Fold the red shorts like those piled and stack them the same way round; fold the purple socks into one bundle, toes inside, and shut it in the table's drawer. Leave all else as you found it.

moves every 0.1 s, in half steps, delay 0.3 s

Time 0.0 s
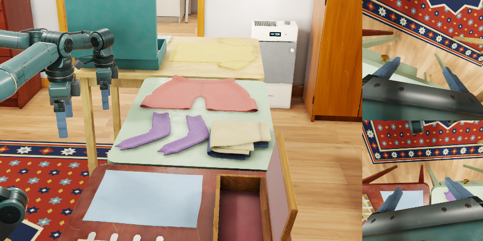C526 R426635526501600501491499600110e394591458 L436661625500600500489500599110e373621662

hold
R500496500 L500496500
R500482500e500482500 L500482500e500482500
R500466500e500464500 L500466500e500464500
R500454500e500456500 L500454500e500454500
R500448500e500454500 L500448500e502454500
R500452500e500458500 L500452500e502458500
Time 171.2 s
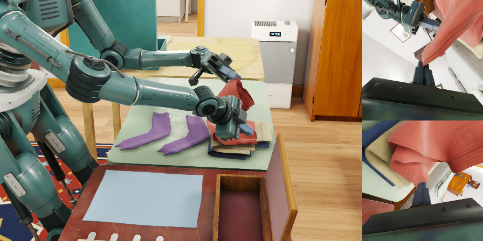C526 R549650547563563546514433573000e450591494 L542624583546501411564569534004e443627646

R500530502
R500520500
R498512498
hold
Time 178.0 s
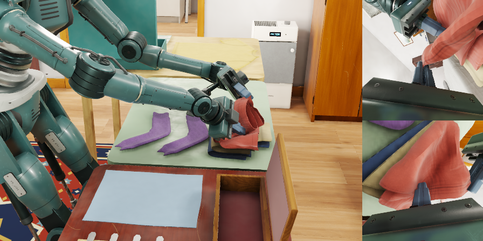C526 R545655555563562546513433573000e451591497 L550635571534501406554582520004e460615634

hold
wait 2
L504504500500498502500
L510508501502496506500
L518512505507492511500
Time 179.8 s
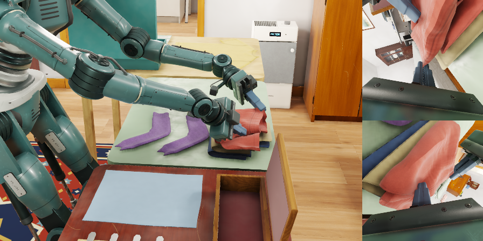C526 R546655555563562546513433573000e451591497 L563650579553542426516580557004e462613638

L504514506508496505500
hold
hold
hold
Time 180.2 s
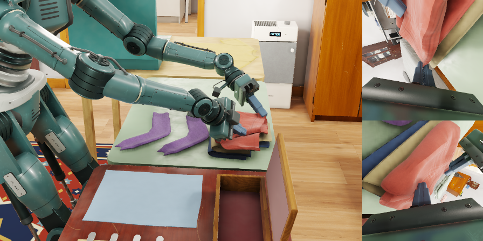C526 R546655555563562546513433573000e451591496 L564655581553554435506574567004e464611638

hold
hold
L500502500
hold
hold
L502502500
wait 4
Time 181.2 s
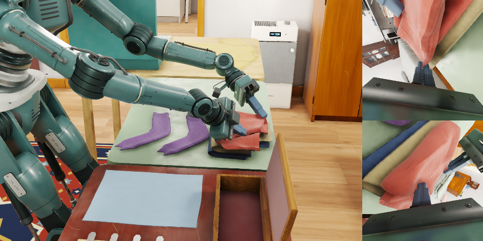C526 R546655554563562546513433573000e451591496 L564656581553556436505573568004e465610638

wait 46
L500506500
L500512500500500500510
L500508496
L502498494500500500514
L501496492
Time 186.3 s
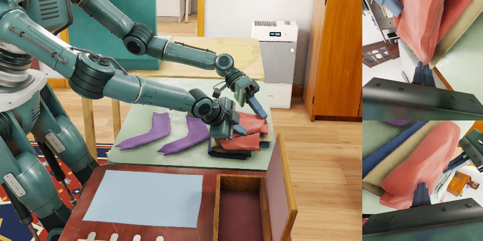C526 R546655554563562546513433573000e451591496 L564657581553556436505573568004e465610638

L500496494
L500496502
L501496516
R500498498 L499492532e497502532
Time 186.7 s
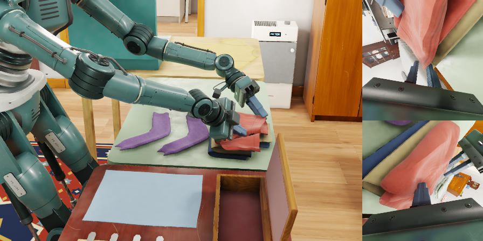C526 R546655554563562546513433573000e451591496 L564656580553556436505573568022e465610637

R498488496 L493488545502500502506
R496472494 L486486553515502507500
R492460495498500502510 L476482554525504512507
R487458487493502509500 L464476551531506514500
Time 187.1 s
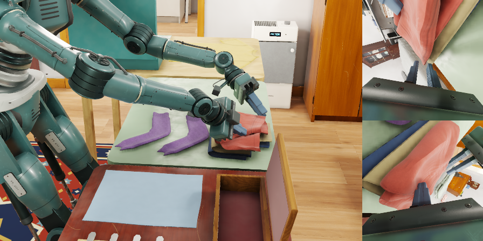C526 R546654554563563546514433573000e451590496 L564655585553556436505573568023e465611640

R478462480485504515520 L454476548535506515505
R469468466479506518500 L449474540533506513500
R463474459477508520511 L450474532527504512500
R459482457479506520500 L462480521519504511500
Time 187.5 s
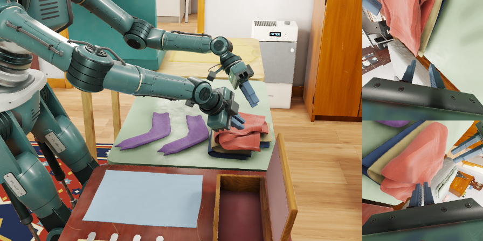C526 R543646551560569541519438577016e451582490 L556649597545574449501556583039e463609655

R461488459483504515503 L477488510513502507500
R469496468487504511500 L490494503
R480500479492502507500
R491500493496502504500
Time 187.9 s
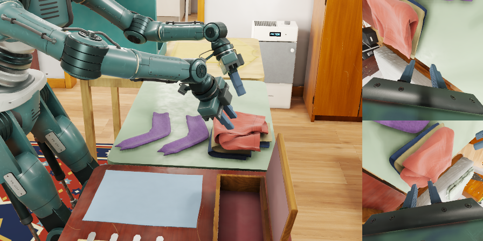C526 R535641543552580528529452583030e450575485 L548645602538583460500543590039e462608661

R498500498
L500500500
hold
B499500500
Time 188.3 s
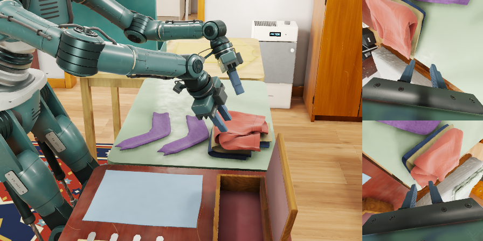C526 R531641539549584523533458585030e449572481 L548645602538584461499542591039e462607661

B491497501
B477491502
B463486503
B455483504
B455483505
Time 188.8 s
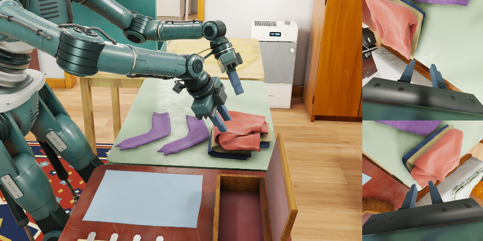C526 R529641539549584523533458585030e445572481 L545645603538584461499542591039e458607661

B462486504
B476491502
B491497501
hold
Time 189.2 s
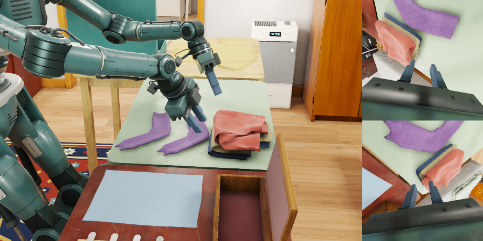C526 R512641538549584523531458585030e431572479 L527645601538584462498542591039e442607659

hold
hold
hold
hold
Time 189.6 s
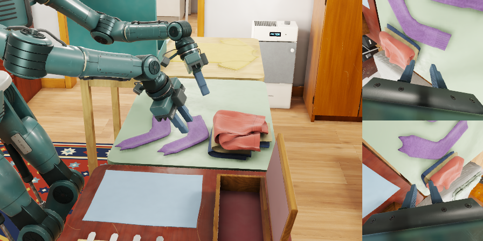C526 R506641537549584524531458585030e424572478 L521645601539584462498542591039e434607658

R496502504500502502500 L498502502502500502500
R490504507498506506500 L494504502504500506500
R481508513497510514500 L488510505509500511500
R473514520497514520503 L482516507513502515500
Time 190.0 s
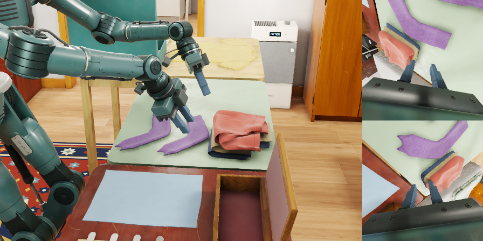C526 R506641537549584524531458585030e425572478 L521645601539584462498542591039e435607658

R469522522497518524500 L481522509515502519500
R467526522496522526500 L479526509517500523500
R467532520496522526500 L478530507519500523500
R469534518496522528500 L478532507519502523500
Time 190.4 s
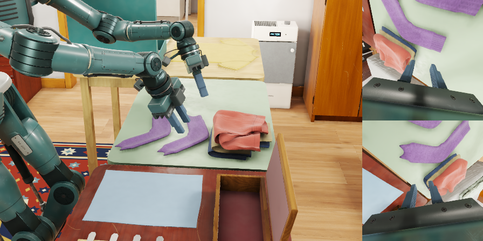C526 R501643541540590519543464583033e427572483 L518647602530590468495535594039e437605656

R473536516496522528500 L480534507519502523500
R477538513496520526504 L484534507517502523500
R479542511495518524500 L486536505515500519500
R482540507497516520500 L488536503511500513500
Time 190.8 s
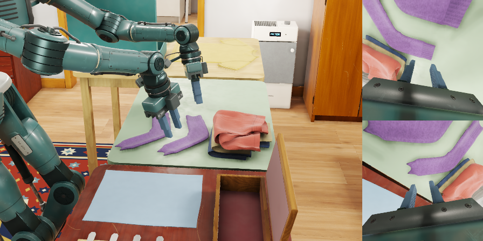C526 R495650545525596511560475576033e430574489 L514653604516597480491522597039e440604652

R488540505499510512500 L490536499
R494540504 L494534496
R496532502 L496528496
R498518500 L498516500502500500500
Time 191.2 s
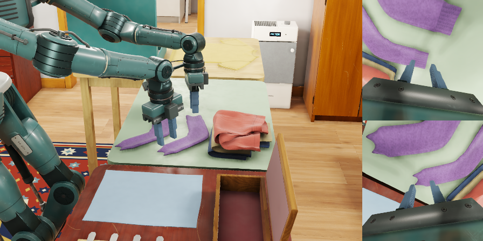C526 R490658547508599506574490567037e432579498 L511661605501600490489510599039e443602644

R500508500 L500506500
hold
L500500500
hold
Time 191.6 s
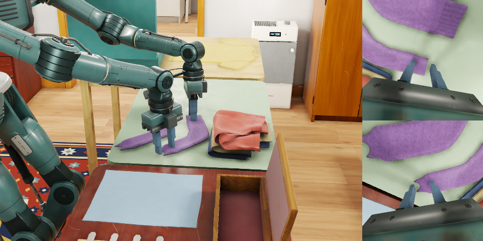C526 R489665548506600506575491566037e432583500 L510667604501600491489509599039e443603642

R500500500
R500504500498500502500 L500502500
R500506500496500502493 L500506500502500500492
R502504502 L502504496
R504502504502500498490 L501504490498500500491
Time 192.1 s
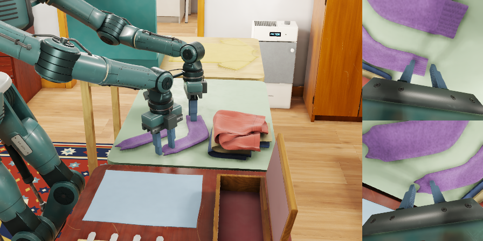C526 R489665548506600506575491566037e432583501 L510667604501600492489508599039e443603642

R504502504 L502504492496500500500
R504500502504500498495 L500504492494500500492
R506500504504500496500 L499504490492502498500
R506502504504500496494 L500504492492502498493
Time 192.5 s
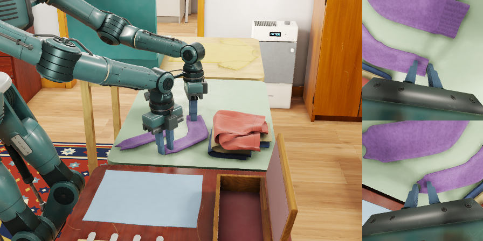C526 R490666548506600505575492566022e432583502 L510667604501600492489508599025e443603641

R504502506506500494500 L499504490490500501500
R504500504507500492494 L500504492488500499494
R504502502507500492494 L500504492488500499494
R502502502508500494500 L500504496490500499500
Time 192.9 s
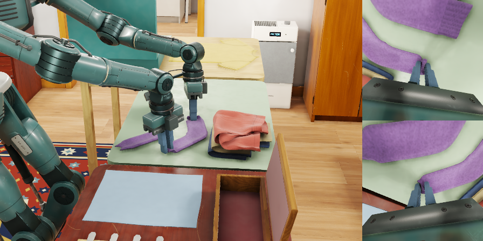C526 R491666549509599508575488566012e432584501 L510667603502599488489512599012e442604642

R502502502506500496500 L500504498494500500500
L500504500
hold
hold
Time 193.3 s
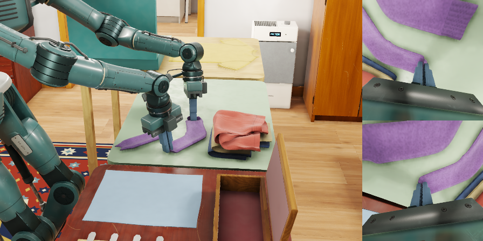C526 R491666550515598513574480565003e430584498 L510667602503598480490520597004e441605643

R500496502500500498500 L500500500498500500500
R500488502502502496500 L500492500496502500500
R500476500506502494500 L498478502492502500500
R496464500507502492500 L496464502490502499500
R492456502509504491500 L492458502488502499500
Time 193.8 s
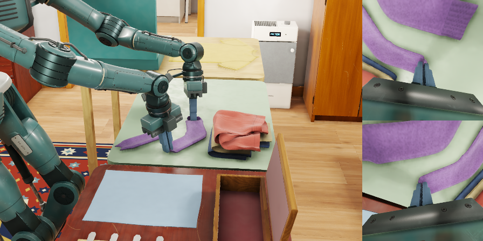C526 R491666550516598514574479564003e430584497 L510667601502598479490521597004e441605644

R488452505511504489500 L490454503486504499500
R484452503509504489500 L486452503484504499500
R480452503507504490500 L484452503486504499500
R474456508507504490500 L478456505488504499500
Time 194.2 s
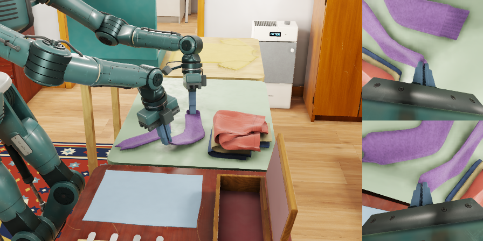C526 R490659550522596518573471561003e429581490 L509660602503596472491528596003e440605648

R471460510507502492500 L474458504488504501500e484500537
R469472510506502496500 L470470504490502501500
R468484508504502498500 L470484506
R474494506 L478492505
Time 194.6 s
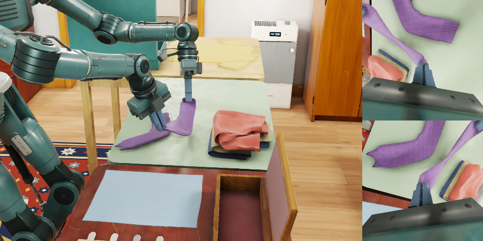C526 R486648551531592524572461557003e426576481 L505650602503593462495538592003e437606655

R484498505 L486496503
R492500502 L492498500
hold
L500500500498502500500
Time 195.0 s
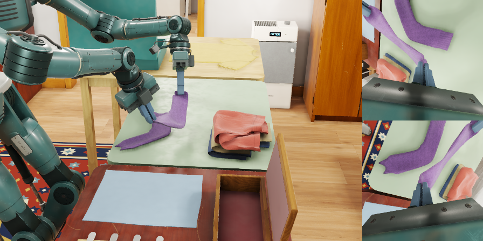C526 R480644553534591526572458555003e423575477 L500646603502591458495542591003e433607662

hold
hold
hold
hold
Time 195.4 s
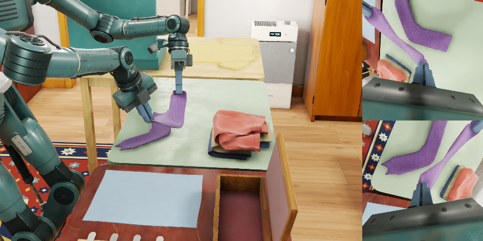C526 R479644553533591526572458555003e423575477 L499645604502591458496542591003e433607662

R494500502 L494502500
R488500503 L488502503
R476504505 L478504505
R468508508 L470506506
R463512510e496504496 L466514506
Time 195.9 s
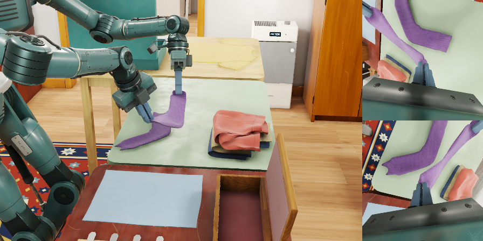C526 R477644554533591526572458555003e423575477 L497646604502590457496543590003e432608663

R463516510 L468518506
R467524510 L472526506
R472530508 L476532505
R476536505 L480538503
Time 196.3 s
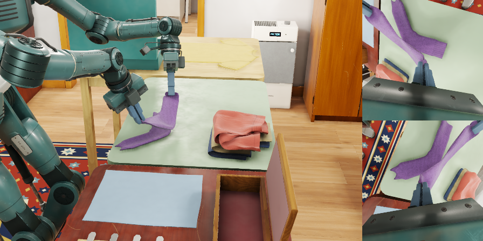C526 R471646555533591526572458555003e422576476 L491648605502590458496543590003e428610666

R478540505 L484540503
R480542505 L484540503
R482540505 L484540503
R484538505 L488536503
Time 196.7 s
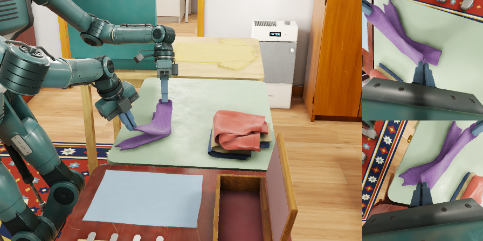C526 R465653557533591526572458555003e421580476 L486655606502590457496543590003e423612669

R488532503 L490532501
R494524502 L494522500
R496514502 L496514500
R498506500
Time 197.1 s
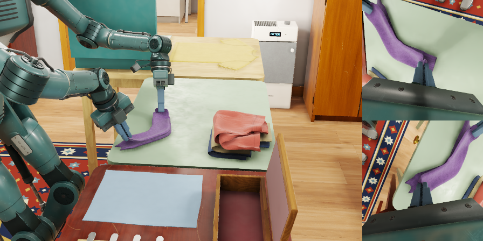C526 R462661558533591526572458555003e419586477 L484663606502590457496543590003e419615669

L500502500
hold
hold
hold
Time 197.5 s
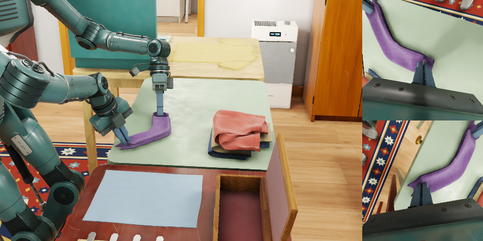C526 R461664558533591526572458555003e419588478 L483666606502591458496543590003e418615669

hold
R502500500 L502498500
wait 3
R500496498491500513505 L500498502516500501505
R500494496481500523510 L498494502532500502510
R498494496478498527500 L500494504538500502500
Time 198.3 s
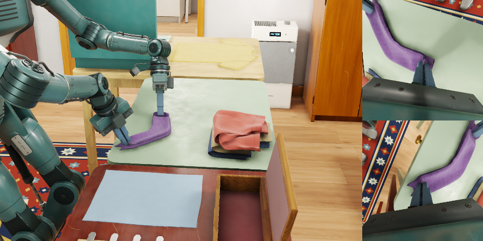C526 R461664558533591526572458555003e419588478 L483665606502591458496543590003e418615669

R494498494476500530509 L500498508536500502509
R494498492478500527500 L499498510534500502500
R492498495480500525509 L499498512532500502509
R492498495485500519500 L501498512524500501500
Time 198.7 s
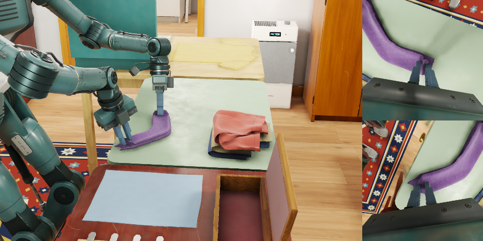C526 R461663557520597516577474559013e424584484 L483665607501597475496525597013e423614666

R492498495493500510507 L501500510512500499507
R494500492 L499502510
R494504494502500498500 L498504508498500500500
R496510498507500490500 L500508504488500501500
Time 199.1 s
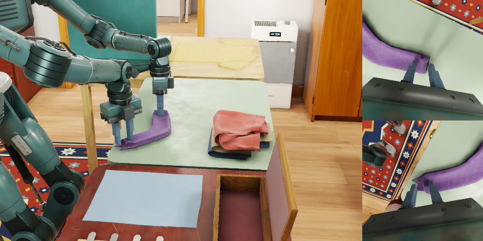C526 R459663556502600501579498561031e429582492 L483664609500600497496503600031e428612661

R498512500511500485500 L500512500480500499500
R498512500511500485500e486502475 L500512500480500499500
R500508500509500487500 L500508500486500499500
R500504500506500494500 L500504500492500498500
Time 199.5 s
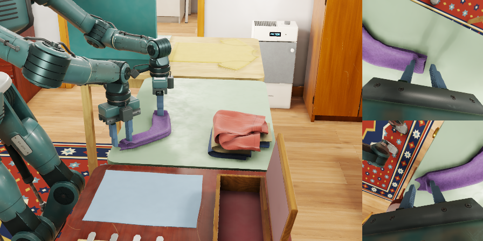C526 R458664555504600503579496561038e428582490 L483665611500600496495504600038e427612663

hold
hold
hold
R502502500
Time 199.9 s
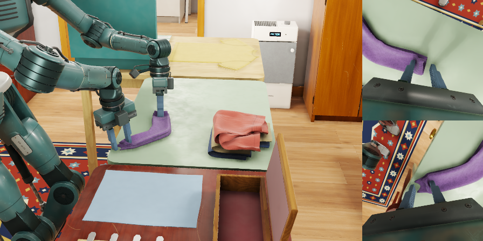C526 R458665555512599509578485560038e426583486 L483667611501599485496515599038e424613666

R502504500500500500494 L500504498500500502494
R502504502
R504504504502500498487 L500504492498500500491
R506502506504500496500 L499504490494500500500
R504502506506500494493 L499504490490500499493
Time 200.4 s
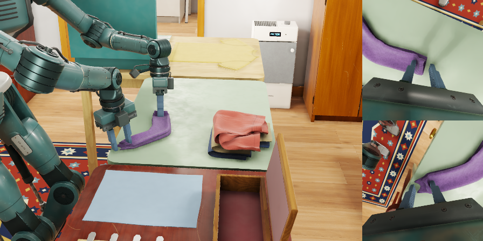C526 R458666555512599509578485560034e426583486 L483667611501599485495515599032e424613666

R504502504507500492500 L499504490488500499500
R504502504507500492494 L499504490488500501492
R506504506506500494500 L501506490492500500500
R506504504502500498494 L502506492496500500494
